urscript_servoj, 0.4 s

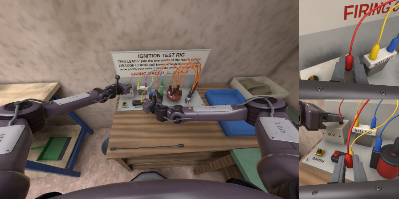R joints 74 40 -109 109 9 -45 -95, 577 -4 139, 82 39 -43, 43 -90 0, 13. L joints 77 35 -107 69 2 -5 -89, 758 118 124, 79 -45 -42, -49 -87 0, 13. Torso joints 735. Base. Head -3 48. Camera 131 -5 645, 67 -4 -74, -6 -100 0
servoj([1.2936, 0.6930, -1.8981, 1.9003, 0.1510, -0.7886, -1.6505]) # right
rq_move(224) # right
servoj([1.3431, 0.6163, -1.8667, 1.2031, 0.0320, -0.0946, -1.5549]) # left
rq_move(224) # left
set_torso([0.735])
set_base([0.000, 0.000, 0.0000])
set_head([-0.0582, 0.8388])

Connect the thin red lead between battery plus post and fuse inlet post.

servoj([1.2968, 0.6985, -1.9012, 1.9158, 0.1581, -0.7980, -1.6569]) # right
rq_move(255) # right
servoj([1.3572, 0.6292, -1.8658, 1.2297, 0.0190, -0.1105, -1.5586]) # left
rq_move(255) # left
set_base([0.000, 0.000, -0.0004])
